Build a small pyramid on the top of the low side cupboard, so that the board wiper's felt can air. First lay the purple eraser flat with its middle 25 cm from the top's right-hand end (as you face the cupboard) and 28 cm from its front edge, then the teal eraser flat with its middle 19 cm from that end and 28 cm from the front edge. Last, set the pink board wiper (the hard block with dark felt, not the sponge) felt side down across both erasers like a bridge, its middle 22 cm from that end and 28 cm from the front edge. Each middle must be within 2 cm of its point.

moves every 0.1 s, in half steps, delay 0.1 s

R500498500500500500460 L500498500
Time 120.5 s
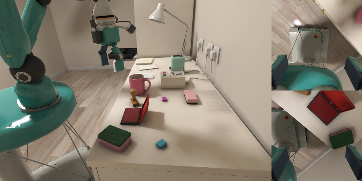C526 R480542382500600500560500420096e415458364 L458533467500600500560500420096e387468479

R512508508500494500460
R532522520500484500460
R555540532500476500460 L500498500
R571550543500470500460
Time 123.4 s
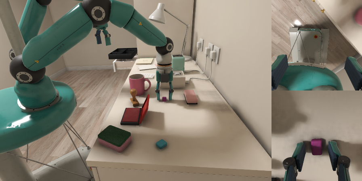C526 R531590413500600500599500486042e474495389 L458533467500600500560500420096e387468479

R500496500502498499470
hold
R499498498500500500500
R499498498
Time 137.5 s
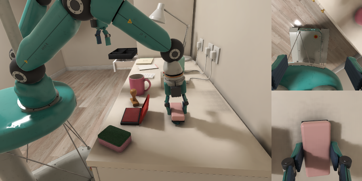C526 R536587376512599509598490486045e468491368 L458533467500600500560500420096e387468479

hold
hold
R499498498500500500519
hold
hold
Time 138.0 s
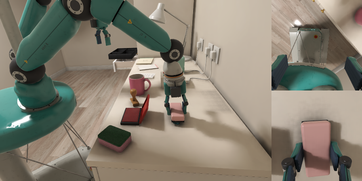C526 R536587377512599509598490486045e468491368 L458533467500600500560500420096e387468479

hold
R500496500
hold
R500494500
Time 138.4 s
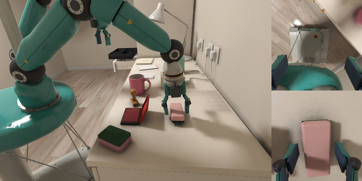C526 R536587376511599509598490486064e468491368 L458533467500600500560500420096e387468479

R500474500
R497450500500500500532
R493426501
R484414500
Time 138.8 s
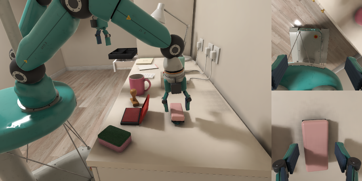C526 R536582377512599509598490486064e467488368 L458533467500600500560500420096e387468479

R473414502
R461424503
R460440505
R466458502
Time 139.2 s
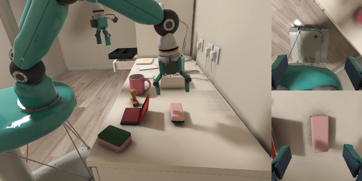C526 R532566377512599509598490486089e458478368 L458533467500600500560500420096e387468479

R480478501
hold
hold
R500498500
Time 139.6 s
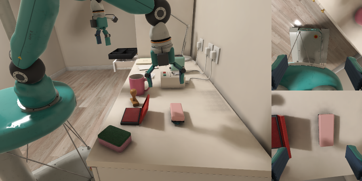C526 R526559377512599509598490486096e453474368 L458533467500600500560500420096e387468479

hold
hold
hold
hold
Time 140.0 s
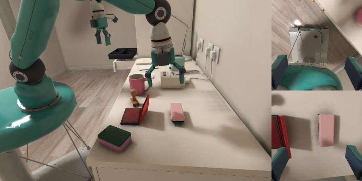C526 R526559378511599509598490486096e453474368 L458533467500600500560500420096e387468479

hold
hold
hold
hold
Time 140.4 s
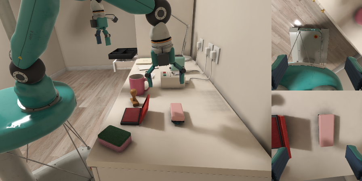C526 R526559378511599509598490486096e453474368 L458533467500600500560500420096e387468479

done
